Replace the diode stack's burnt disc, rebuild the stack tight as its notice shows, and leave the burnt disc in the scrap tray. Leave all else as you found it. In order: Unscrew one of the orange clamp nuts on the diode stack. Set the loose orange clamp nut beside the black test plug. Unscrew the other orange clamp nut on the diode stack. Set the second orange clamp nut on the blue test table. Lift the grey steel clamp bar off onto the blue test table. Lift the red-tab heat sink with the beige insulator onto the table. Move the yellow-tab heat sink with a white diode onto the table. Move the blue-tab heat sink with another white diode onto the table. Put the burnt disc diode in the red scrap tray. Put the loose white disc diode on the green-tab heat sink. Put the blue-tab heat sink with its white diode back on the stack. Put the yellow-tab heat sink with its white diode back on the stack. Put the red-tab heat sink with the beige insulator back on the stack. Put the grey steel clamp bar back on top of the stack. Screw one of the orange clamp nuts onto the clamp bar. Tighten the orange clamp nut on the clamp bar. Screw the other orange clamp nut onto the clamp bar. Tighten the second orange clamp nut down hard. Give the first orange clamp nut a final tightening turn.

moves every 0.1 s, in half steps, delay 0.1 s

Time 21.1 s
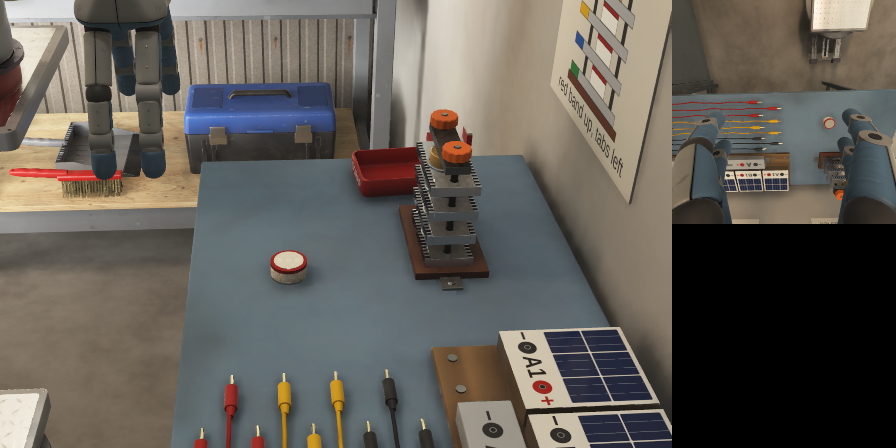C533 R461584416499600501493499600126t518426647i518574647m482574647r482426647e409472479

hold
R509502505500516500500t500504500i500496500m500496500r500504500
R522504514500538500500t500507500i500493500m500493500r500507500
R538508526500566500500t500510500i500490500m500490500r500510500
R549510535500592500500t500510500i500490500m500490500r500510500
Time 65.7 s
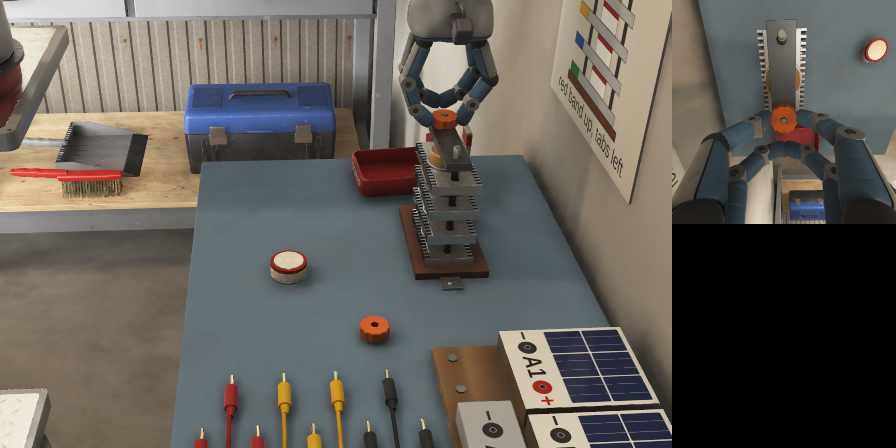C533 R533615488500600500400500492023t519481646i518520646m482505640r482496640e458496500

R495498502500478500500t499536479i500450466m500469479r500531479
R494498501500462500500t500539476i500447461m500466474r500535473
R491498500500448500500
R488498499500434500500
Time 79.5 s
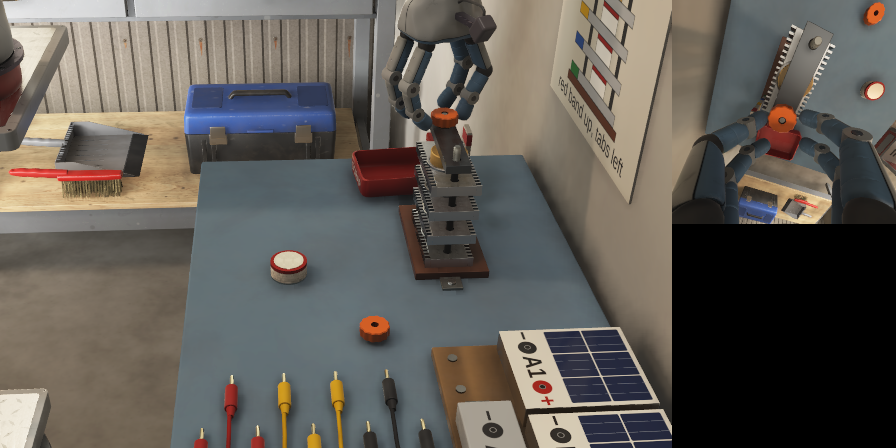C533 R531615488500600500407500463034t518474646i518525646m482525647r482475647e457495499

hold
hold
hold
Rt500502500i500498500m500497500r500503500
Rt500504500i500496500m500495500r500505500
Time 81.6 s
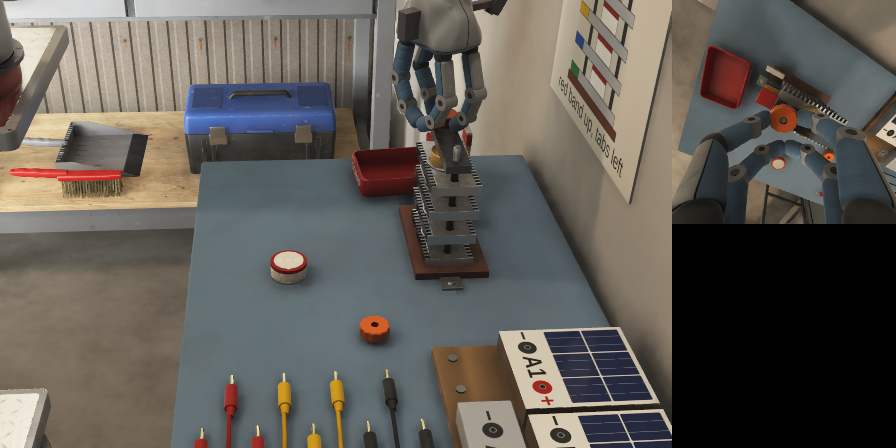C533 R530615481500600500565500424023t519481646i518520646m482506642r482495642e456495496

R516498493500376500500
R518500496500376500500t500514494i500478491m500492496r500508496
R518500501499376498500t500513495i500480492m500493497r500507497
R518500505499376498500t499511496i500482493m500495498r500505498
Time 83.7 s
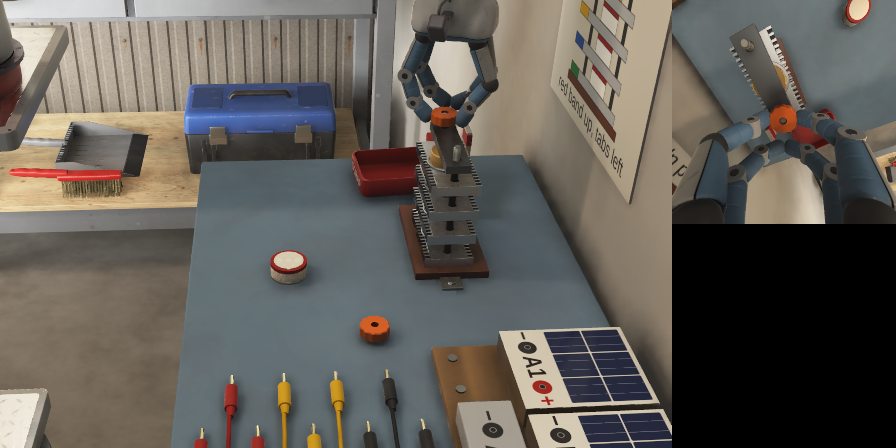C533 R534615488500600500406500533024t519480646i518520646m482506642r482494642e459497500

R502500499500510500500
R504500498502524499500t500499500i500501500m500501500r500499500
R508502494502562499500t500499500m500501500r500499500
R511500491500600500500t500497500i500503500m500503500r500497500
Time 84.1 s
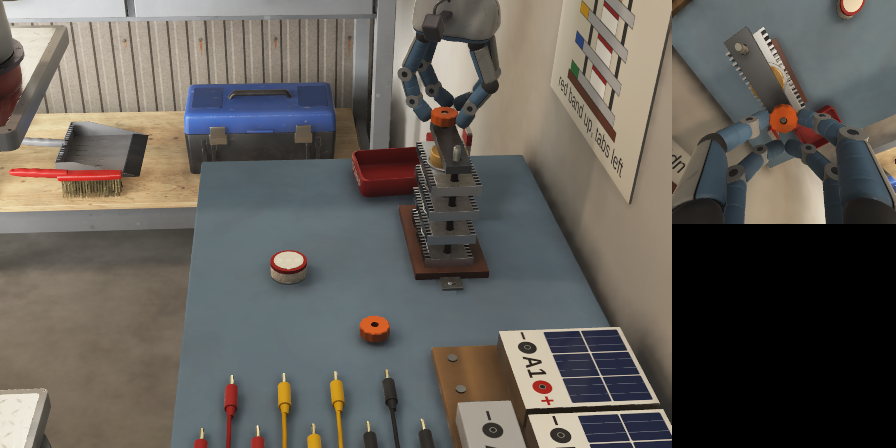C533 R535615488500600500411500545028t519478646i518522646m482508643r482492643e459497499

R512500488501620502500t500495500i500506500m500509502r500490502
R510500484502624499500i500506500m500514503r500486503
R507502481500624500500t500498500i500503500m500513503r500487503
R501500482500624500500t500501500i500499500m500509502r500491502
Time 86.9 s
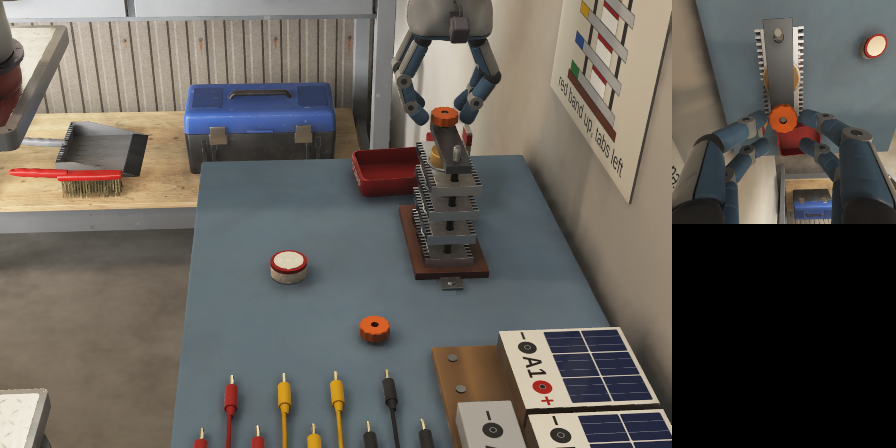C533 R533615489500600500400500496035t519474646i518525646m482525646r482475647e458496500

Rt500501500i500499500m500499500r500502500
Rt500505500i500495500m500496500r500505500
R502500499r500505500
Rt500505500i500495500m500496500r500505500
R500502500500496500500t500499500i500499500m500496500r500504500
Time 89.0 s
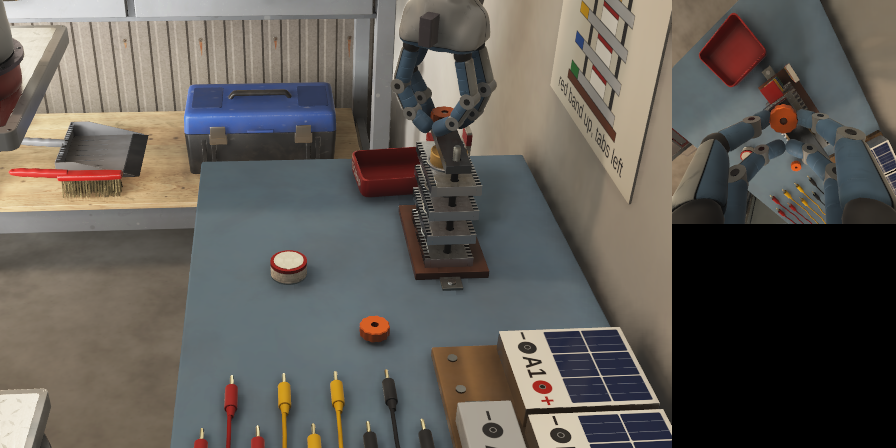C533 R531615480500600500591500460024t519480647i518520647m482509643r482494643e457496496

R520500500500376500500i500489497m500501501r500499501
R520500504500376500500t500508497i500489496
R518500510497376499500i500488496m500499499r500501499
R514500511497376499500m500499499
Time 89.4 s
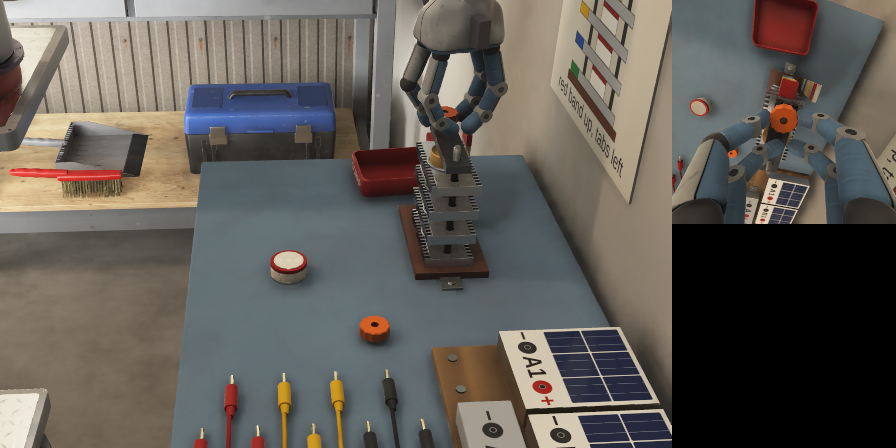C533 R535615480500600501589500546024t519480647i518520647m482511644r482492644e459498495

R511500515500376500500i500489497
R507500516500376500500t499509497i500487496m500498500r500502500
R504500518500376500500t499511496i500483494m500496498r500504498
R500500520499376498500m500495498r500505498
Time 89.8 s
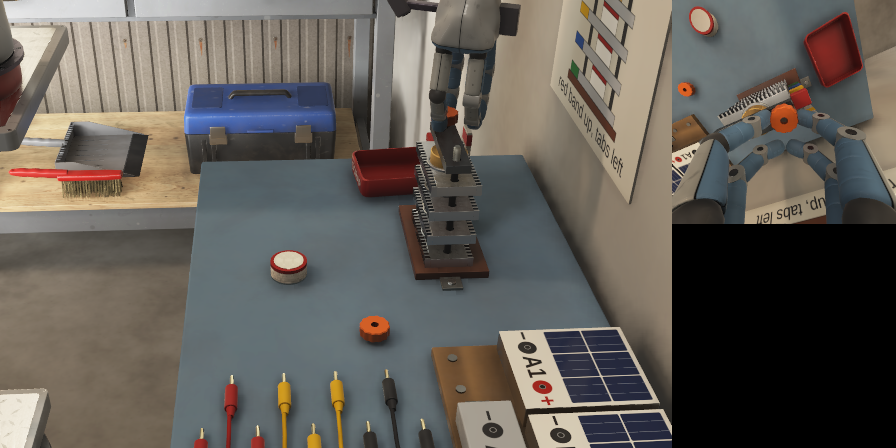C533 R537615483500600500521500598024t519480646i518520647m482510643r482493643e460499497

R495500518499378498500i500484494m500497499r500503499
R492500517497378499500t500510497i500485495m500499500r500501500
R489500514498376501500
R485500511498384501500t500509497i500486495
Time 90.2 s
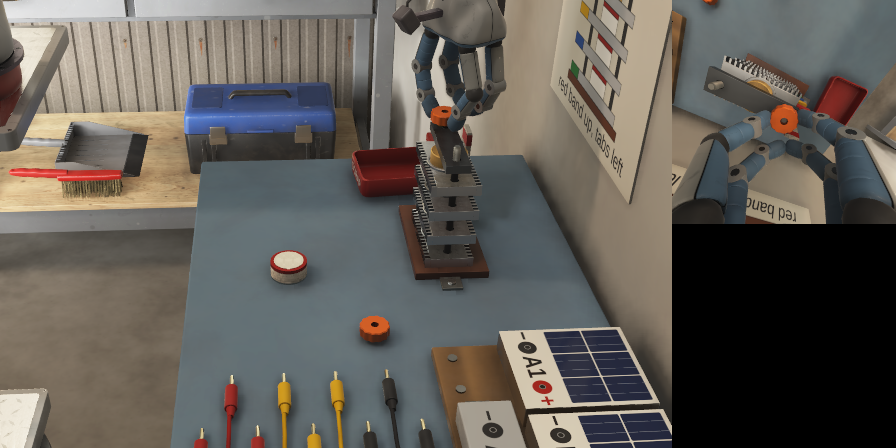C533 R536615487500600500438500578024t518481646i518520647m482508643r482494642e459498499

R490500507500426500500i500487496m500501500r500499500
R497500503500470500500t500508497i500488496
R500500500m500502501r500498501
Rm500501500
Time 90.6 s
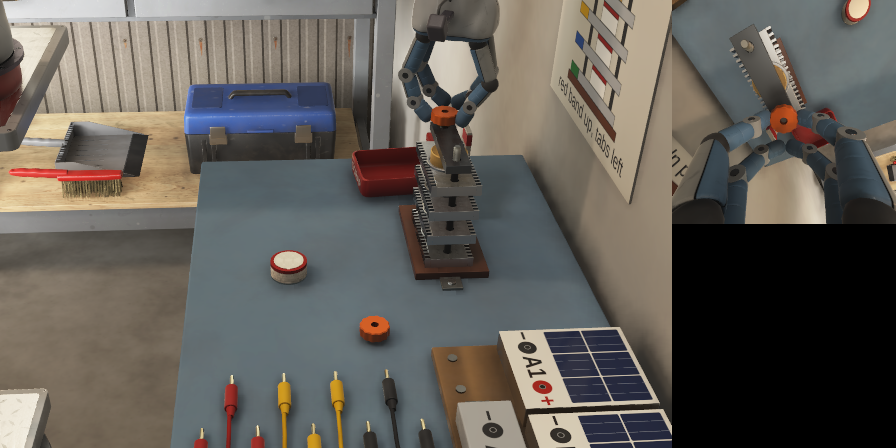C533 R535615488500600500406500533024t519480647i518520647m482509643r482494643e458497500

Rt500507498i500490497m500499500r500501500
Rt500502499i500497499m500499499r500501499
R500502500500502500500t500499500i500501500m500500499r500500499
R502502499500510500500m500501500r500499500
R504502498500524500500t500499500i500501500m500502500r500498500
R507500497500558500500t500499500i500501500m500502501
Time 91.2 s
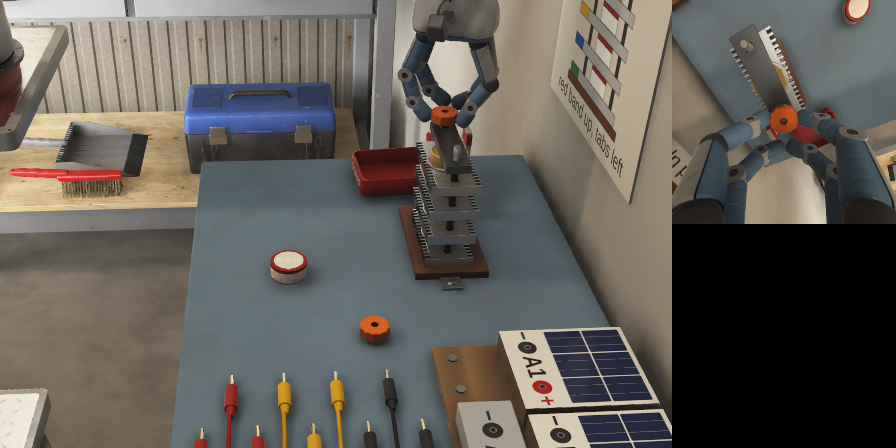C533 R535615488500600500407500536027t519479647i518522647m482509642r482493642e459497500

R511500491502594499500t500497500i500503500m500504501r500496501
R511500486502612499500t500494500i500505500m500509502r500490502
R510500484500616500500t500495500m500511503r500486503
R506500484501618502500t500499500i500502500m500510503r500487503
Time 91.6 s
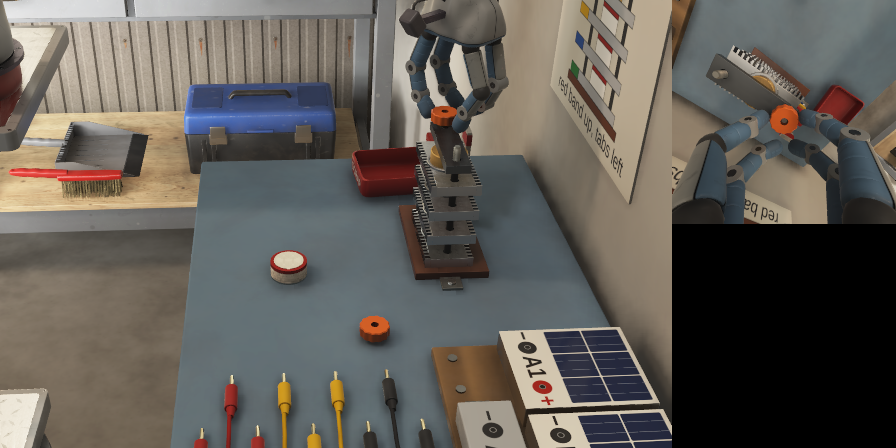C533 R537615486500600500442500581033t519475647i518525647m482514643r482489643e460498499

R503500483502618499500i500499500m500507502r500491502
R499500483502616499500m500504501r500495501
R494500483500616500500
R493500484500618500500
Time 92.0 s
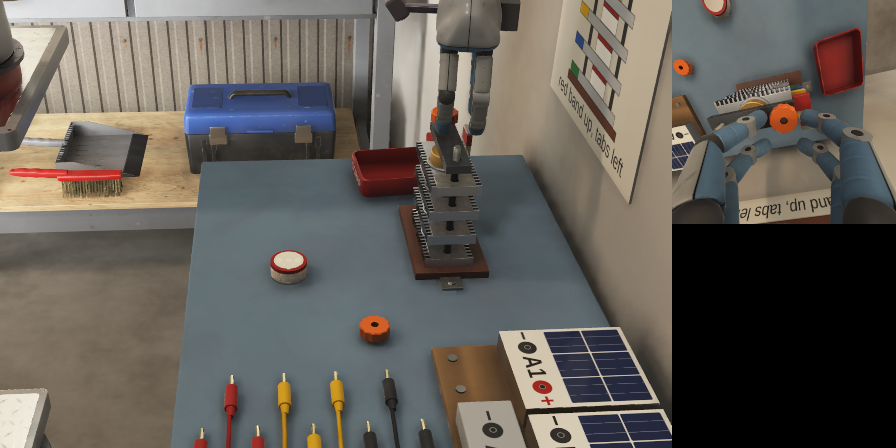C533 R537615483500600500522500598036t519474647i518526647m482524646r482476646e460499497

R490500487500618500500m500501500
R486500489502616499500m500501500
R483500492502616499500
R482500495502618499500
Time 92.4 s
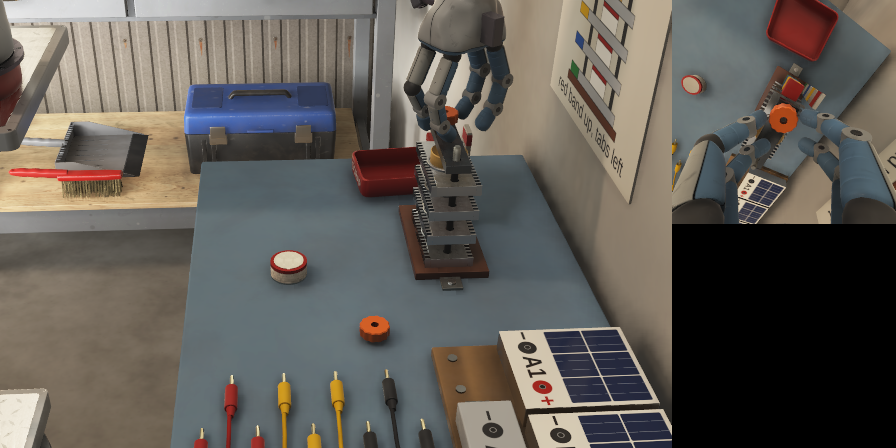C533 R535615480500600500587500549035t519474647i518526647m482525646r482475646e459498495

R482500499501618502500
R482500504501616502500
R485500507500608500500
R491500504500570500500
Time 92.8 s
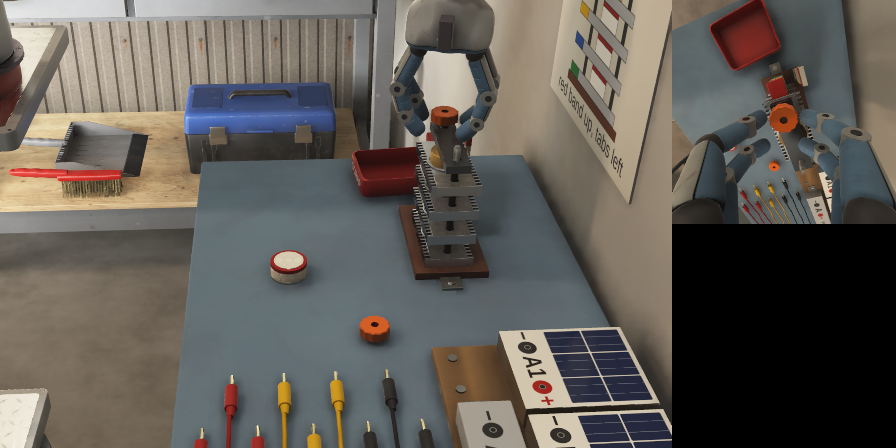C533 R532615480500600500595500467035t519474647i518526647m482525647r482475646e457496495

R496500502500528500500
hold
hold
Rt499502500i500498500m500498500r500501500
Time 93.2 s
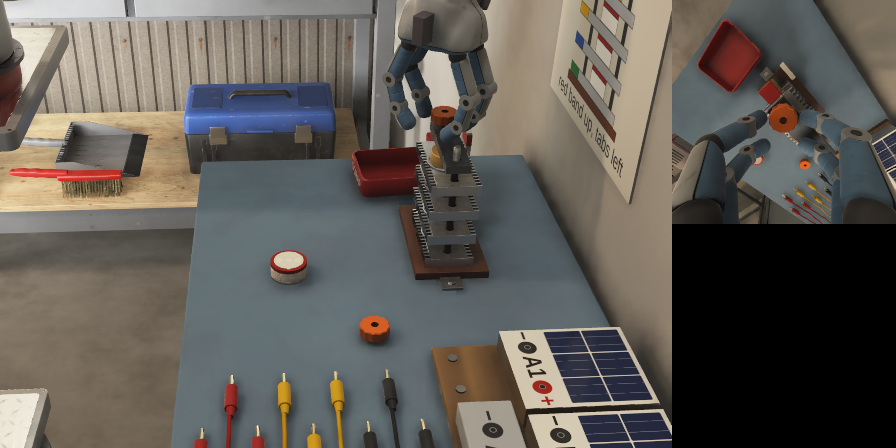C533 R530615480500600500580500440035t519474647i518526647m482525647r482475646e456495496

Rt499506500i500495500m500495500r500504500
Ri500495500
R500500500500496500500t500506500i500495500m500495500r500504500
R502500499500486500500t500500499i500499499m500496500r500504500
R505500498500468500500t500505498i500494498m500496499r500504499
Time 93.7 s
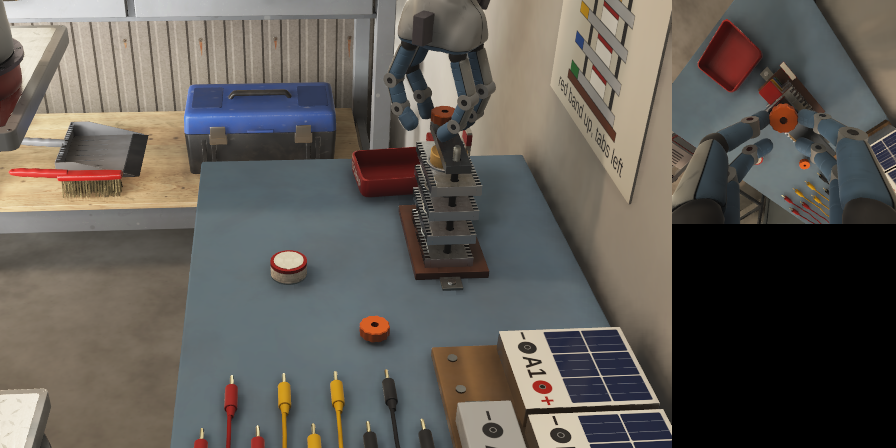C533 R530615480500600500581500441028t518478647i518522647m482520646r482479646e456495496

R511500495500436500500t500511496i500484494m500488495r500512496
R515500495500404500500t500518494i500476491m500480491r500520492
R516500497500388500500t500519493i500476490m500481491r500519492
R518498501500384500500t500519492i500475490m500487494r500513494
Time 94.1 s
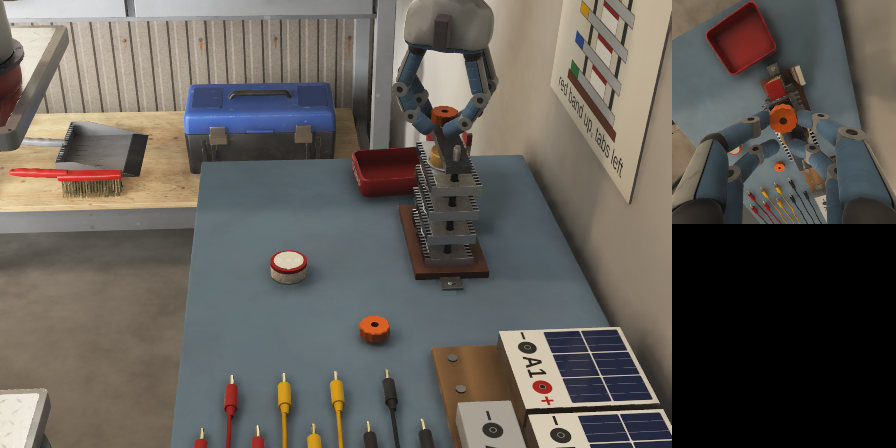C533 R532615480500600500598500480024t518480646i518520646m482509642r482490643e457496495

R517498503499384498500t500518493i500476491m500492497r500508497
R517498508499384498500t500517494i500478492m500493498r500507498
R514498511500386500500t500516494i500479492m500495498r500505498
R513500514498386501500t500514495i500480493m500496499r500504498
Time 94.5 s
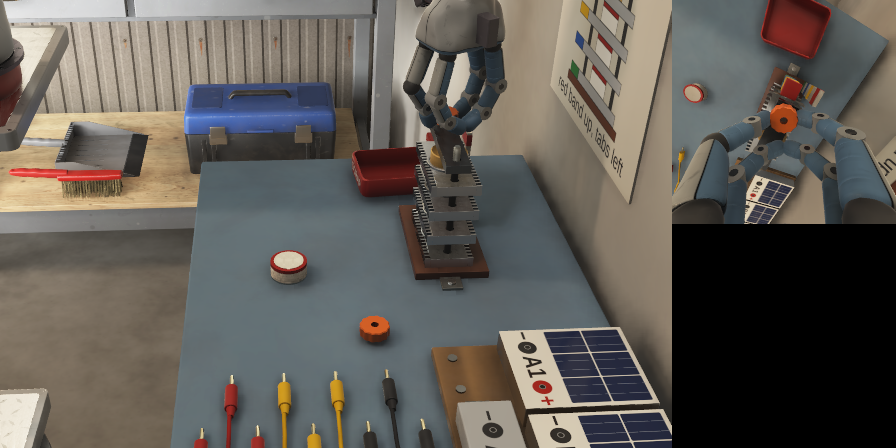C533 R536615480500600500581500559023t519481646i518520646m482505641r482494642e459498496

R509500516498384501500t500513496i500483494m500498500r500502499
R506500517500384500500t500511496i500485495m500500501r500500499
R501500517500384500500t500510496i500487495m500501500r500499500
R497500517499384498500t499509497i501488497m500502501r500498501
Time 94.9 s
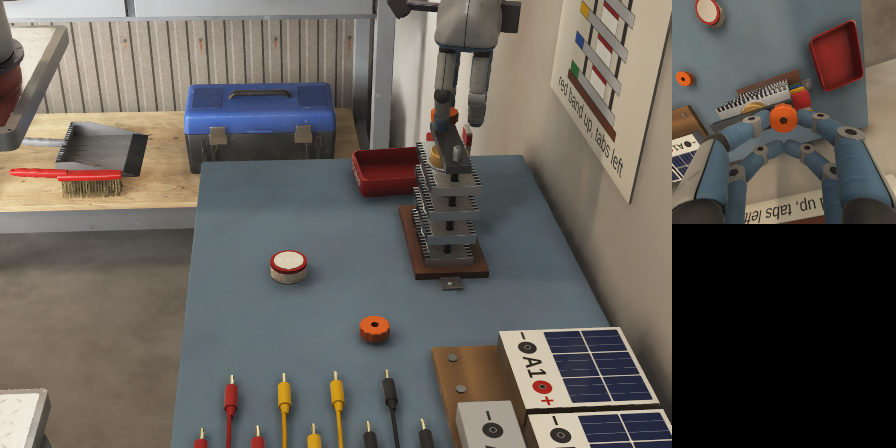C533 R538615484500600500512500599024t519480647i518520646m482506643r482493642e460499497

R494500516499384498500i501489497m500503501r500497502
R491500515500386500500i501488496m500502500r500498501
R488500512498384501500i501488496m500501500
R487498510498392501500i501488496
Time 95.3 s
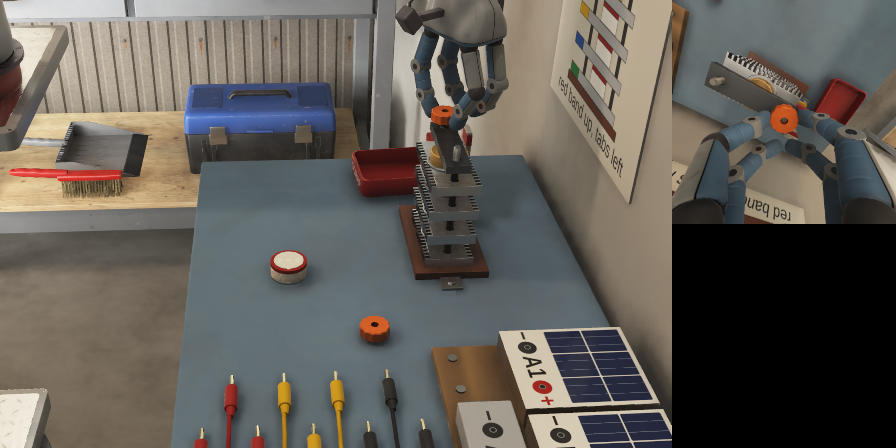C533 R537615487500600500435500576024t518480647i518521647m482509643r482490644e459498499

R490494507500430500500i501487496r500501500
R496490502t500510497i501486495m500499499r500502499
R500492500500496500500i501486495m500498499
Ri501486495
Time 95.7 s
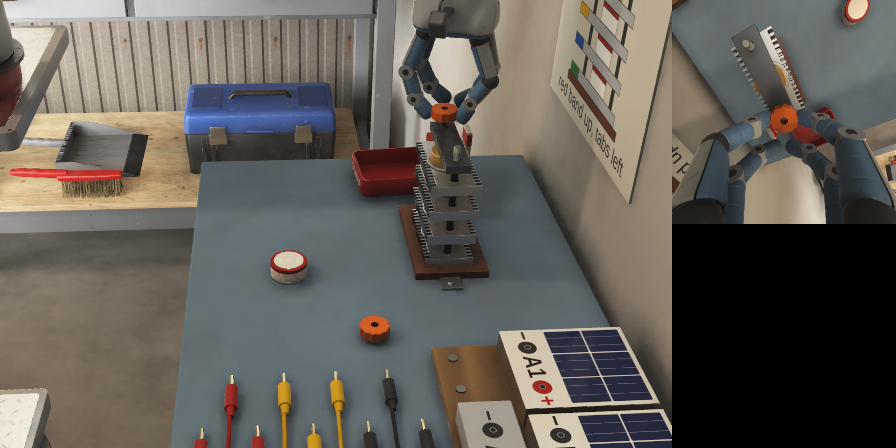C533 R535614488500600500406500533024t518480647i518520647m482509643r482491643e458496500

Ri501487496m500500501
Rt500509497i501487496r500499501
R500496500t500511496i501485495m500499500r500501500
R499478498500504500500t500516494i501477491m500491496r500509496
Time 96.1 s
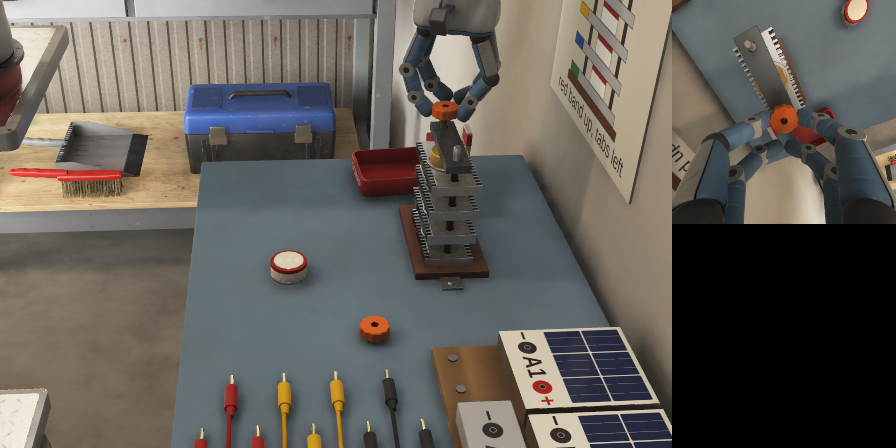C533 R535613488500600500406500533024t518480647i518520647m482508643r482491643e458496500

R498458495500512500500t500518493i501474489m500488494r500512494
R488444479500538500500t500520492i501472488m500488494r500512494
R476440458500566500500
R464446431500588500500
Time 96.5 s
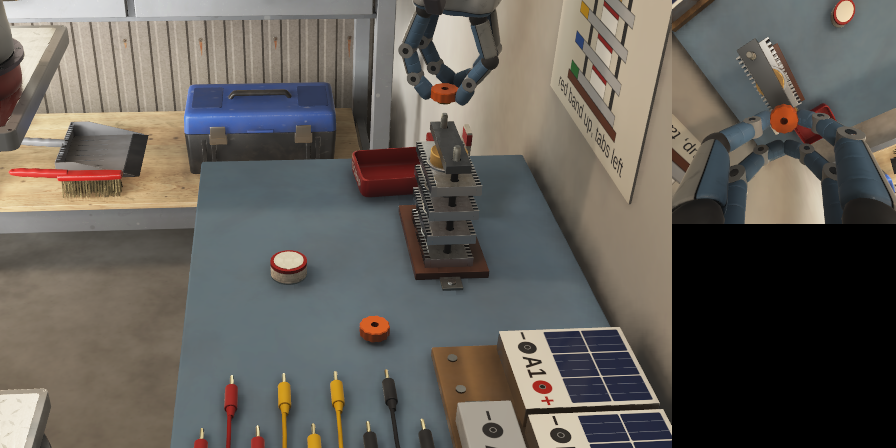C533 R534606487500600500410500544023t518481647i518520647m482505642r482494642e454493499

R456462412500600500500
R452488403502604499500
R451514406503602501500
R453542411501602502500
